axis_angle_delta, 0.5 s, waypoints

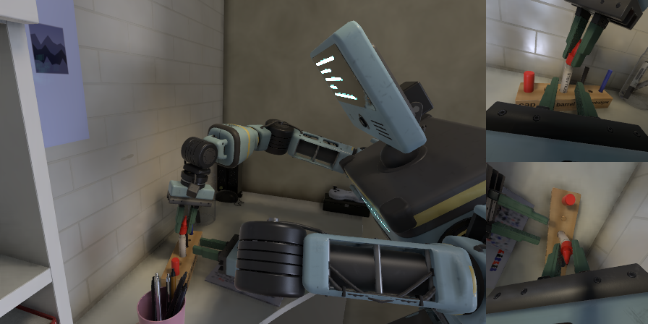R 646 -55 117, 19 12 -97, 87 44 22, 19. L 594 -39 76, 97 -23 0, -23 -97 0, 30. Base. Camera 438 605 496, 8 -96 -27, -100 -9 3

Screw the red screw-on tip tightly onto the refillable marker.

right position: 0.4 0.2 -0.4; rotation: -0.55 0.83 0.00 6.4; gripper: 0.0
left position: 3.4 -0.9 -0.2
base: 0.0 0.0 0.0
